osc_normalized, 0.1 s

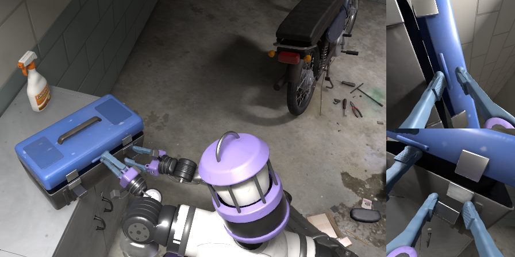R 377 405 95, 17 96 -21, 99 -17 0, 43. L 298 471 163, 37 89 27, -14 -23 96, 19. Camera -368 133 1242, 63 6 -77, 22 -97 10

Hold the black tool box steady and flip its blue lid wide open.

[0.003, 0.002, 0.000, 0.000, 0.000, 0.000, 0.18, 0.015, 0.022, 0.097, 0.025, -0.013, 0.007, 0.62]
